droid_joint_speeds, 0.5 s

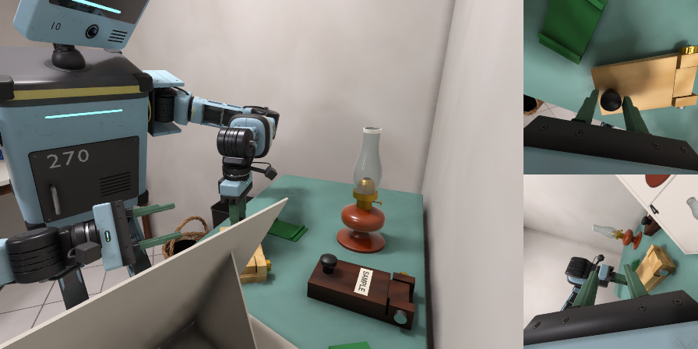R joints 70 37 -66 105 136 -15 164, 504 18 1018, 28 96 2, 47 -12 -87, 44. L joints 93 49 -78 113 79 -92 -87, 448 226 917, 0 -1 -100, 52 -86 0, 43. Torso joints 449. Base. Camera 983 -201 1283, -68 65 -33, 70 72 -1

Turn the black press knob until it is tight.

[0.00, 0.00, 0.00, 0.00, 0.00, 0.00, 0.00, 0.60, -0.09, -0.01, 0.11, 0.01, -0.05, -0.06, 2.03, 0.61, 0.000, 0.000, 0.000, 0.000]
